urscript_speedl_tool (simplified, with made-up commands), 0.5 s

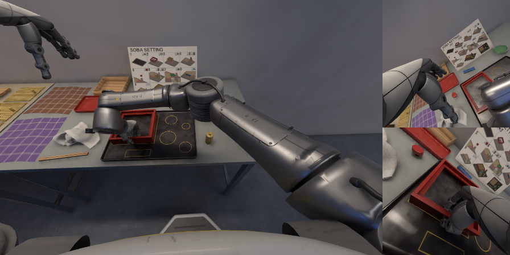R -289 547 373, 3 99 -15, -1 15 99, 6, tips 16 35 133, 25 57 134, 7 57 134, -11 60 130. L -375 177 388, 0 100 0, 5 0 -100, 104, tips 9 10 133, 25 -112 135, 6 -113 135, -11 -113 131. Base. Head -3 50. Camera 1390, 0 77 64, 100 0 0

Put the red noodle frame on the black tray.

right: speedl(in_tool([0.000, 0.000, 0.000, 0.00, 0.00, 0.00]), a=5)
right: rq_move(197)
right: set_thumb([-0.004, -0.020, 0.003])
right: set_index([0.001, 0.028, 0.002])
right: set_middle([0.002, 0.025, 0.002])
right: set_ring([0.000, 0.022, 0.001])
left: speedl(in_tool([0.000, 0.000, 0.000, 0.00, 0.00, 0.00]), a=5)
left: rq_move(0)
left: set_thumb([0.000, 0.000, 0.000])
left: set_index([0.000, 0.000, 0.000])
left: set_middle([0.000, 0.000, 0.000])
left: set_ring([0.000, 0.000, 0.000])
set_base([0.000, 0.000, 0.000])
set_head([0.00, 0.00])
